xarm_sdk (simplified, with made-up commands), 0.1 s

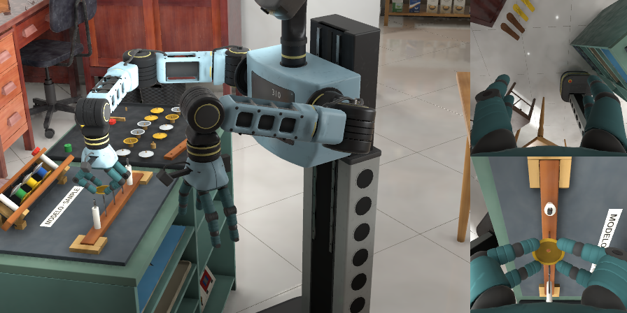R 537 -131 97, -1 0 -100, 74 -67 -1, 20, tips 19 -18 109, 19 18 109, -19 18 109, -19 -18 109. L 519 403 276, 0 0 -100, 0 -100 0, 112, tips 19 66 131, 19 -66 131, -19 -66 131, -19 66 131. Base. Camera 1031 1414 947, -45 -78 -43, -86 50 -2
right.set_servo_cartesian([536.9, -130.5, 96.9, -179.6, 0.5, 48.1])
right.set_gripper_position(151)
right.move_thumb(18.5, -18.2, 108.6)
right.move_index(18.6, 17.8, 108.8)
right.move_middle(-18.6, 18.0, 109.3)
right.move_ring(-18.6, -18.3, 109.2)
left.set_servo_cartesian([519.1, 403.3, 276.2, 180.0, 0.1, 0.0])
left.set_gripper_position(850)
left.move_thumb(18.6, 66.1, 131.0)
left.move_index(18.6, -66.1, 131.0)
left.move_middle(-18.6, -66.1, 131.0)
left.move_ring(-18.6, 66.1, 131.0)
base.move(0.0, 0.0, 0.0)

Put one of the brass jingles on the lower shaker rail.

right.set_servo_cartesian([537.2, -131.2, 93.4, -179.7, 0.2, 48.1])
right.set_gripper_position(129)
right.move_thumb(18.5, -17.1, 108.0)
right.move_index(18.6, 15.5, 108.0)
right.move_middle(-18.6, 15.2, 107.9)
right.move_ring(-18.6, -16.4, 108.1)
left.set_servo_cartesian([518.7, 403.5, 275.8, 180.0, 0.1, 0.1])
base.move(0.0, -0.1, 0.0)
